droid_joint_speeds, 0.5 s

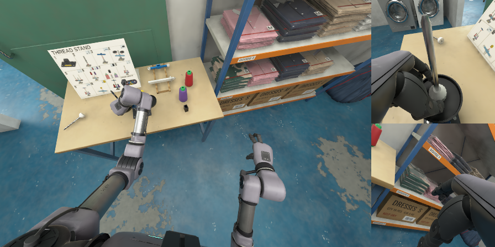R joints -22 1 137 -5 -53 4, 408 -290 119, 42 -6 -90, 90 -5 43, 96, tips 15 -12 123, 26 105 124, 5 106 125, -11 40 66, -27 38 59. L joints 26 5 83 -37 -104 121, 541 432 111, 42 18 -89, 56 -82 9, 14, tips 15 -26 124, 22 -67 125, 5 -44 73, -11 -40 65, -27 -38 59. Torso joints 369. Base. Head 9 67. Camera 218 9 739, 39 6 -92, 16 -99 0

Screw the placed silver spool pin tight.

[0.01, 0.00, 0.00, 0.00, 0.00, 0.00, 0.00, 0.000, 0.000, 0.000, 0.000, 0.000, 0.000, 0.000, 0.000, 0.000, 0.000, 0.000, 0.000, 0.000, 0.000, 0.000, -0.51, 0.54, 0.70, 1.10, 0.72, -1.19, 1.00, 0.002, -0.015, -0.005, 0.000, 0.014, -0.006, 0.000, 0.000, -0.010, 0.000, 0.000, -0.009, 0.000, 0.000, -0.007, 0.000, 0.000, 0.000, 0.000, 0.00, 0.00]
